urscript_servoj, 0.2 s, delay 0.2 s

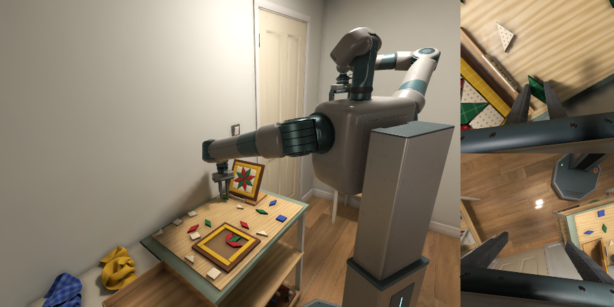R joints -25 122 39 110 120 -88 37, 490 -411 531, 0 0 -100, 0 100 0, 128. L joints 73 26 -103 56 88 -64 33, 732 260 49, 0 0 -100, 0 100 0, 30. Torso joints 841. Base. Camera -470 687 763, 88 -36 -32, -39 -92 -6
servoj([-0.4431, 2.1320, 0.6764, 1.9254, 2.0943, -1.5375, 0.6528]) # right
rq_move(0) # right
servoj([1.2825, 0.4475, -1.8045, 0.9771, 1.5391, -1.1241, 0.5735]) # left
rq_move(196) # left
set_torso([0.841])
set_base([0.000, 0.000, 0.0000])

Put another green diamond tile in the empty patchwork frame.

servoj([1.3619, 0.7088, -1.8524, 1.4847, 1.4338, -1.1416, 0.7569]) # left
rq_move(216) # left
